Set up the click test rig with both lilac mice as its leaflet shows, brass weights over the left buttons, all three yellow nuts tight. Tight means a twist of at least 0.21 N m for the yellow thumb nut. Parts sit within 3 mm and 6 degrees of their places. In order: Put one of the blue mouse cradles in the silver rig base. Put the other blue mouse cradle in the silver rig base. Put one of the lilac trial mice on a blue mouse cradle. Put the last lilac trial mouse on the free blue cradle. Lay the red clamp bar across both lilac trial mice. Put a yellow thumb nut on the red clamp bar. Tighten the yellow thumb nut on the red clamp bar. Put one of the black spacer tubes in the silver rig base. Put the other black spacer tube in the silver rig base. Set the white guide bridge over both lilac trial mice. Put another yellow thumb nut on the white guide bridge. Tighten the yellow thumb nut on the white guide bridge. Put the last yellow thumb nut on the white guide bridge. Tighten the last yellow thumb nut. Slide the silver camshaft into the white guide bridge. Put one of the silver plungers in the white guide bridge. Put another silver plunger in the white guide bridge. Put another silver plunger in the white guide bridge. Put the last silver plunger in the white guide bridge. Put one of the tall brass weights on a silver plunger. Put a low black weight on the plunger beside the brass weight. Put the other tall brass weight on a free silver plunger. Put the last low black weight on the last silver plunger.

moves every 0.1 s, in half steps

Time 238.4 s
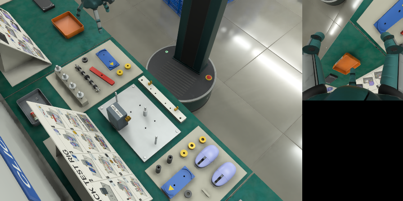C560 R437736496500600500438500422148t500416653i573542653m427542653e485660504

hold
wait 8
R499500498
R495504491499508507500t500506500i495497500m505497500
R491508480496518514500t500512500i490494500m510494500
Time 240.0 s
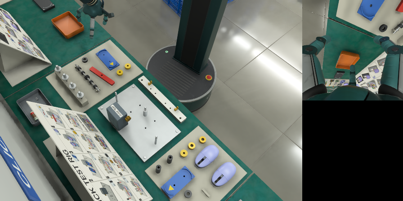C560 R433739486477597498417479448116t500432653i557533653m443533653e491666503

R501506456487554526500t500505500i491495500m509495500
R509504458485556522500t500507500i491495500m509495500
R519502460484558516500t500508500i490494500m510494500
R527500462483558511500t500508500i490494500m510494500
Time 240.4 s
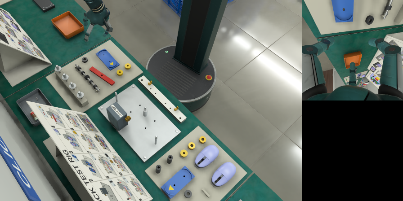C560 R435740477463593502408463489093t500441653i545526653m455526653e499674503

R537498464483558507500t500508500i490494498m510494498
R548496467481560503500t500508499i490494492m510494492
R558494468482560496500t500508500i490494488m510494488
R569494468481558490500t500510498i490494486m510494486
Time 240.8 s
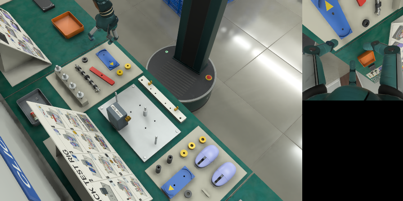C560 R447739469464593506413464535064t500451652i531518643m469518643e508682504

R579492470481556486500t500512492i490494491m510494491
R588490470482556480500t500512489i491495496m509495496
R594486471484552475500t500512487i491495499m509495499
R595482473485546472500t500511492i495497500m505497500
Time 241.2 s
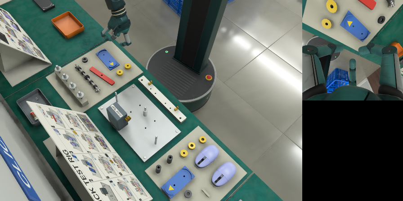C560 R467736462482598505431483571036t500468639i520512637m480512637e518689507

R587482479487538473500t500508496i495497500m505497500
R574484484491528475500t500506499i496498500m504498500
R553488489494520481500t500505499
R533492493495512487500t500504500
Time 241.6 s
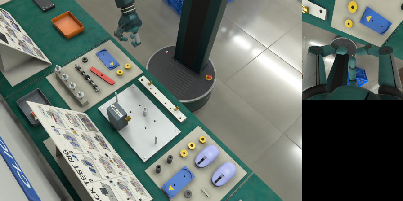C560 R482733459498600501445498584024t500476637i516509637m484509637e525692510

R517496498498506492500t500502499
Rt500503498i496497497m504497497
Rt500502500i500500499m500500499
Rt500501500i499499499m501499499
Rt500501501i502501501m498501501
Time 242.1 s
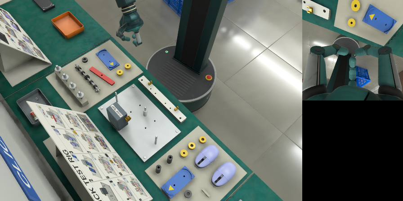C560 R483732459500600500446500584020t500479636i515508635m485508635e525692510

Rt500502500i499499500m501499500 B499500506
Rt500504498i496498498m504497498 B497500516
Rt500502500i501501501m499501501 B495500528
R502500499 B493500539
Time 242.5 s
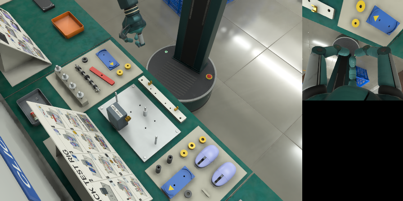C560 R487733456501600500443500582015t500482635i513507635m487507635e528692509

B492500550
R504498498 B490499558
B489499565
B488499570
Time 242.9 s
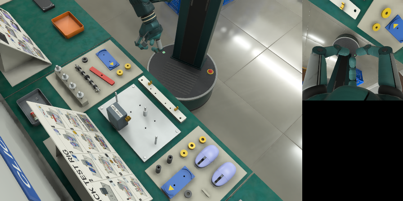C560 R507732447500600500430500571020t500482636i516509636m484509636e537692507

B487499574
B486499577
B486499578
B487499577
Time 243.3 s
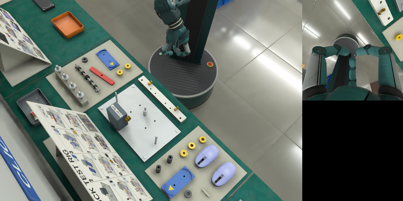C560 R534732441500600500415500553020t500482636i516509636m484509636e550692506

B487499573
B488499569
B489499563
B491499555
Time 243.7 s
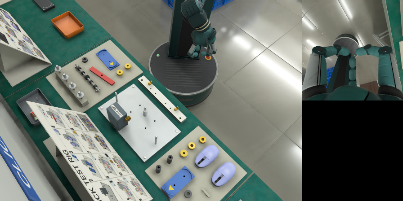C560 R560732442500600500406500534020t500482636i516509636m484509636e561692508

B492499546
B494500536
R498502500 B495500525
B497500514
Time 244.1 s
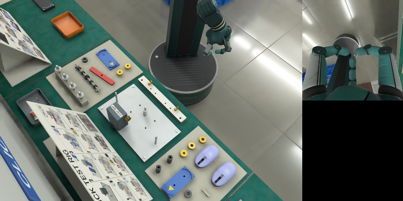C560 R573732444500600500403500523020t500482636i516509636m484509636e567692510

R496500499 B502500505
B512500500
B525500499
B538500501
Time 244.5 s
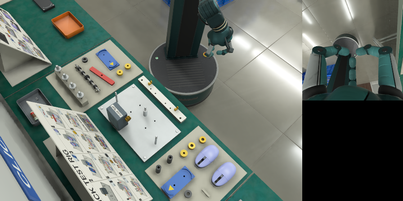C560 R574732440500600500402500522020t500482636i516509636m484509636e568692505

B548500501
B556500501
B561500501
B562500501
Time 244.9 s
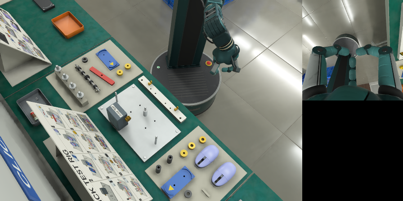C560 R577733415500600500402500522020t500482636i516509636m484509636e571692482

B559500501
B554500501
B546500501
B535500500
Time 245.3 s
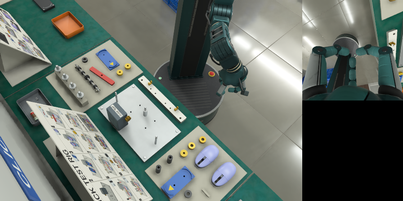C560 R580733391500600501402500522020t500482636i516509636m484509636e574692458

B523500500
B510500499
B505500493
B509500482
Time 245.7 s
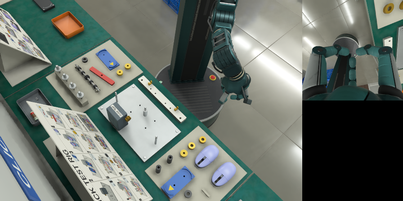C560 R580733385500600501402500522020t500482636i516509636m484509636e574692452

B518499469
R498504493 B526499458
B533498449
B538498440
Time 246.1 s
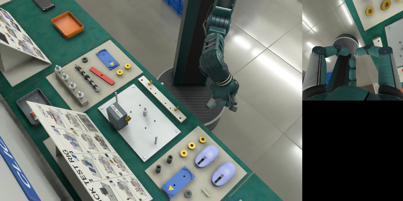C560 R566732376500600500406500534020t500482636i516509636m484509636e568692442

B542497434
B545497429
B547497426
B547497425
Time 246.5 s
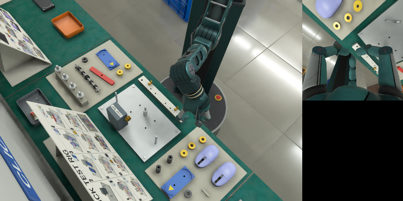C560 R539732362500600500415500553020t500482636i516509636m484509636e555692426

R498502498 B547497425
B544497429
B541497434
B536498442
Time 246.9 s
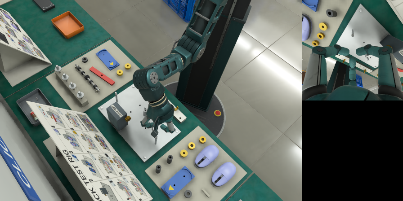C560 R508733354500600500429500570020t500482636i516509636m484509636e538692414

B531498452
R503498501 B525498461
B517499473
B509499487
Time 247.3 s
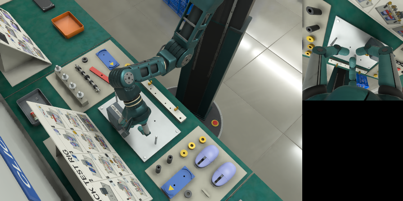C560 R490733352501600500438500579020t500482636i516509636m484509636e528692408

R505498502
hold
R503498501
hold
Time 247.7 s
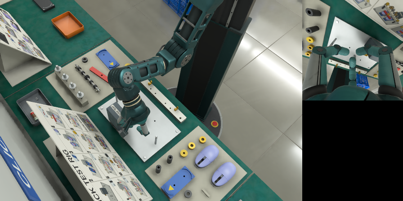C560 R490732353500600500439500579020t500482636i516509636m484509636e527692408

hold
hold
hold
hold
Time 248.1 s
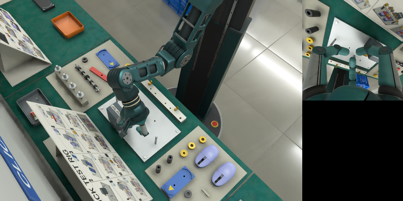C560 R490733352500600500439500579020t500482636i516509636m484509636e527692408

R516504491499498503500 B500500500
R531512480499494503500
R548518470500488504500
R561524460500482509500
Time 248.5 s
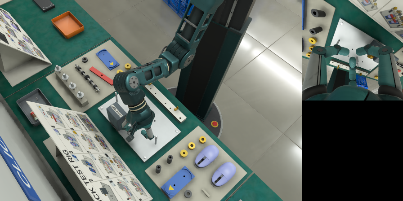C560 R496735348498600500435499576020t500482636i516509636m484509636e531693407

R574528455497478512500
R581530450495474513500
R583530451495472513500
R582530449493470514500
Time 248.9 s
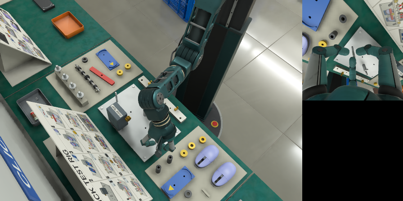C560 R513741338488599496422493563020t500482636i516509636m484509636e539695406

R582532449492470512500
R582532449491470510500
R581530450491472510500
R578528453491476510500
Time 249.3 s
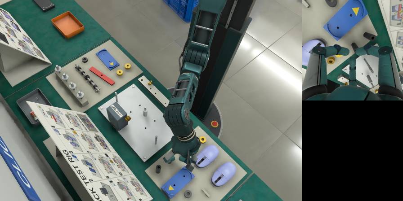C560 R530748326481597488411488544020t500482636i516509636m484509636e545695404

R566524460492482508500
R550518469495488504500
R531512480496492502500
R517506488
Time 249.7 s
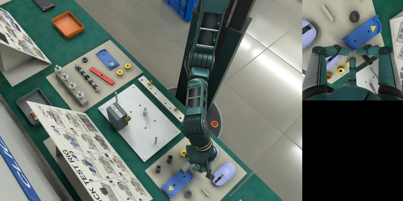C560 R542752319478596482408485535020t500482636i516509636m484509636e548694401

R507502495
R502500499
hold
hold
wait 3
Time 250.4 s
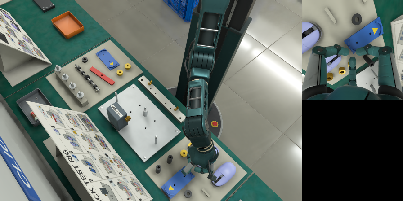C560 R543753318478596481407486535020t500482636i516509636m484509636e549694400

R501514502500498500500
R503530501
R502538499
R502540499
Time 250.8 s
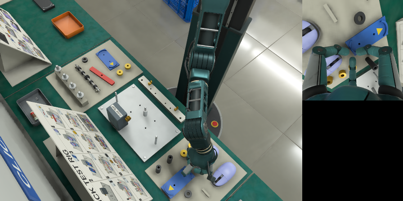C560 R543758318478596481407486534020t500482636i516509636m484509636e549694400

R500534500
R500522500
R500512500
R500506500
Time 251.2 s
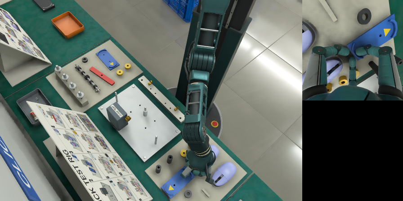C560 R543764318478596481407486534020t500482636i516509636m484509636e548694399

hold
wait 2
Rt500505500i496498500m504498500
hold
Rm504497500
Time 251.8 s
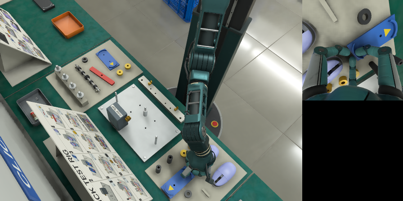C560 R543764318478596481407486534015t500485637i514508636m486508637e548694399

Rt500505500i499499501m505497500
Ri501500501
Rt500505499m505497499
Rt500505499m506497499
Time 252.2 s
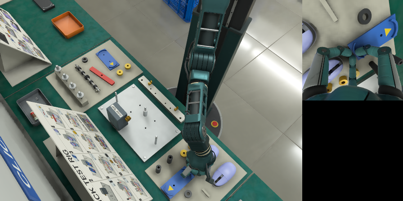C560 R543764318478596481407486534010t500489637i515508636m490506637e549694399

Rt500505500m505497499
Rt500505500m505497499
Rt500502498i495497497m505497496
Rt500507493i487492491m512493489
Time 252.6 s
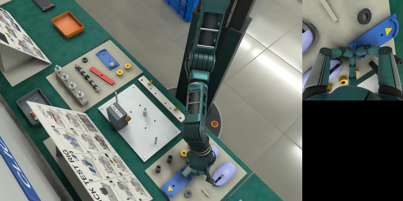C560 R543764318478596481407486534005t500493637i516509636m493504637e549694399

Rt500513488i480489484m518489481
Rt500513488i480488483m519489480
R499498498i480489485
R499492498
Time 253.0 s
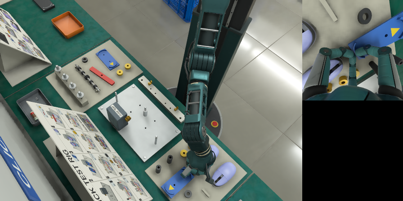C560 R543763318479596481407486534003t500494635i515508635m494503636e548694399

R499486498i480489484
R500480500
R501476502
R500474500
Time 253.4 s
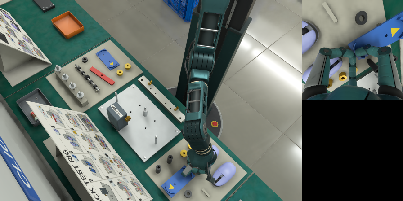C560 R543759318479596481407486534003t500494635i515508635m494503636e549694400

R500478500
R500486500
hold
hold
hold
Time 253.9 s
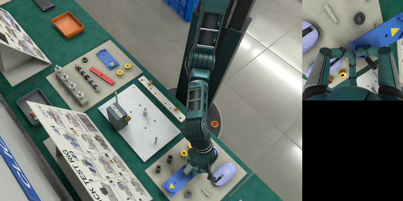C560 R543757318479596481407486534003t500494635i515508635m494503636e549694400

R496484506
R491466515
R483458536502500499500
R474458555503500497500
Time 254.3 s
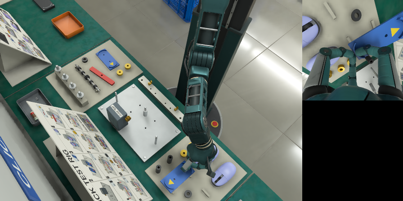C560 R541751322479596482407486534003t500494635i515508635m494503636e548695404

R467464573503500497500
R461472585503500497500
R458480593505500496500
R458484593504500494500
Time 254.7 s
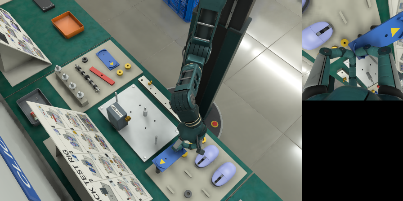C560 R533744340482597483407489534003t500494635i515508635m494503636e548698417

R458488593
R456490594499502498500
R457492595496502500500
R458496595495500502500
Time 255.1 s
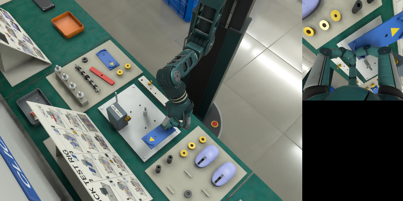C560 R524741360485597482407492535003t500494635i515508635m494503636e553699430

R459508592494500507500
R461524585496500506500
R474548555508500499500
R486568523521500489500
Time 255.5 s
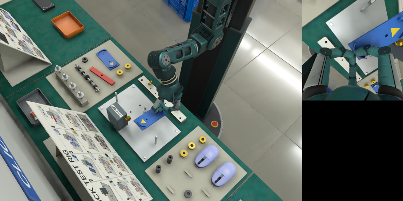C560 R516746378484597480407491535003t500494635i515508635m494503636e560699436

R493570505522500486500
R497556499516500491500
R500536500507500497500
R500520500
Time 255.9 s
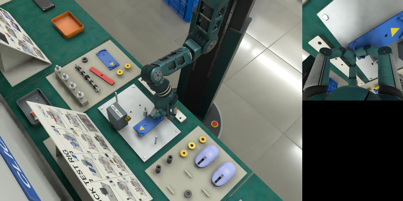C560 R516759378491599492406494533003t500494635i515508635m494503636e555699431

R501508502
hold
hold
hold
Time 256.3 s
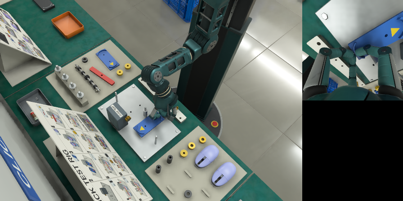C560 R516760379491599492406494533003t500494635i515508635m494503636e555699431

hold
R500500500
hold
hold
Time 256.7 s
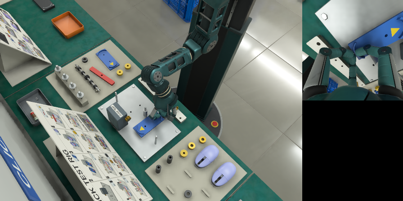C560 R516760379491599492406494534003t500494635i515508635m494503636e555699431

R502506499
R503510501
R503510503
R501506502
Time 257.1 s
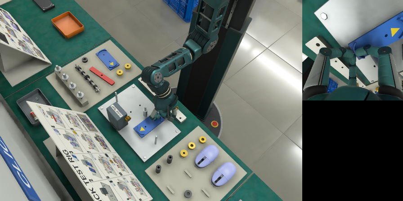C560 R516762379491599492406494533003t500494635i515508635m494503636e555699432

R500506500
R500506500
R500506500
R500508500
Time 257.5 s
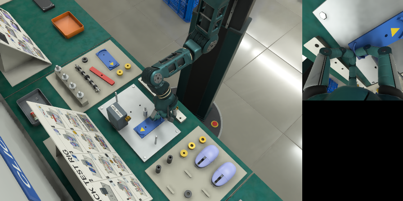C560 R516763379491599492406494534003t500494635i515508635m494503636e555699432

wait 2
Ri480489485m518490482
Rt500507493i485491490m512493488
Rt500496499i494496497m500500496
Rt500489502i500500501m491505500
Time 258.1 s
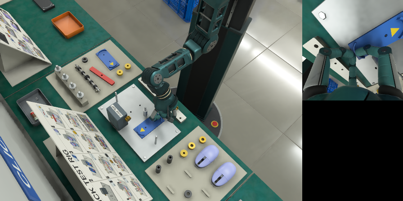C560 R516764379491599492406494534004t500493635i514508635m494504635e555699432

Rt500489502i502501501m490506501
Rm490506502
Ri503501502m496502501
hold
